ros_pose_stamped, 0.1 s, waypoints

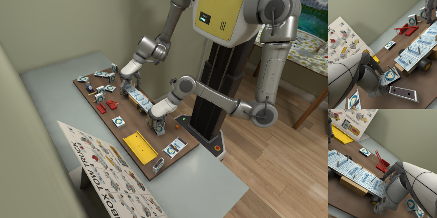R 490 -141 911, 2 0 -100, 100 -4 2, 59, tips 10 0 134, 16 103 136, 7 47 74, -11 45 66. L 514 106 884, 2 -1 -100, -98 19 -2, 19, tips 14 -25 134, 17 -73 135, 7 -47 77, -11 -43 69. Base. Camera 879 525 1535, -49 -51 -70, -77 64 7
right_pose: {position: {x: 0.4901, y: -0.1409, z: 0.9115}, orientation: {x: 0.720, y: 0.694, z: 0.007, w: 0.006}}
right_gripper: {position: 0.0589}
right_thumb: {thumb_x: 0.0103, thumb_y: -0.0002, thumb_z: 0.1337}
right_index: {index_x: 0.0164, index_y: 0.1025, index_z: 0.1355}
right_middle: {middle_x: 0.0071, middle_y: 0.0474, middle_z: 0.0744}
right_ring: {ring_x: -0.0108, ring_y: 0.0449, ring_z: 0.0661}
left_pose: {position: {x: 0.5144, y: 0.1062, z: 0.8845}, orientation: {x: -0.635, y: 0.772, z: -0.012, w: 0.005}}
left_gripper: {position: 0.0187}
left_thumb: {thumb_x: 0.0144, thumb_y: -0.0252, thumb_z: 0.1340}
left_index: {index_x: 0.0168, index_y: -0.0734, index_z: 0.1350}
left_middle: {middle_x: 0.0068, middle_y: -0.0467, middle_z: 0.0774}
left_ring: {ring_x: -0.0107, ring_y: -0.0435, ring_z: 0.0685}
base: {forward: 0.0000, left: 0.0000, turn_left: 0.000}

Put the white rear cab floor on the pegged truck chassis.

right_pose: {position: {x: 0.4938, y: -0.1626, z: 0.9373}, orientation: {x: 0.621, y: 0.784, z: 0.006, w: 0.005}}
right_thumb: {thumb_x: 0.0099, thumb_y: 0.0000, thumb_z: 0.1343}
right_index: {index_x: 0.0164, index_y: 0.1028, index_z: 0.1355}
right_middle: {middle_x: 0.0071, middle_y: 0.0473, middle_z: 0.0789}
right_ring: {ring_x: -0.0107, ring_y: 0.0437, ring_z: 0.0704}
left_pose: {position: {x: 0.5144, y: 0.1060, z: 0.9099}, orientation: {x: -0.632, y: 0.775, z: -0.008, w: 0.006}}
left_gripper: {position: 0.0041}
left_thumb: {thumb_x: 0.0163, thumb_y: -0.0428, thumb_z: 0.1301}
left_index: {index_x: 0.0188, index_y: -0.0575, index_z: 0.1310}
left_middle: {middle_x: 0.0068, middle_y: -0.0468, middle_z: 0.0732}
left_ring: {ring_x: -0.0108, ring_y: -0.0436, ring_z: 0.0645}
base: {forward: 0.0000, left: 0.0000, turn_left: 0.001}
